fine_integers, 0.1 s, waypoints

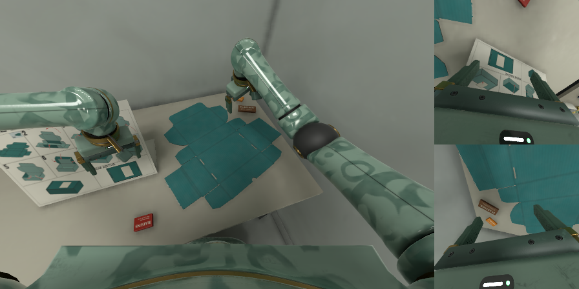R 634 -98 183, 28 -9 -96, -57 78 -24, 110. L 361 307 172, -5 27 -96, -60 76 25, 110. Base. Head 0 54. Camera 146 0 565, 58 0 -81, 0 -100 0
63363,-9820,18311,-9234,27437,-2622,11000,36079,30720,17242,-9941,29105,4305,11000,0,0,0,-6,9512

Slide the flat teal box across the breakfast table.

63318,-9807,16051,-9340,27324,-2680,11000,36033,30732,14992,-9936,29020,4167,11000,5,8,-5,106,9450
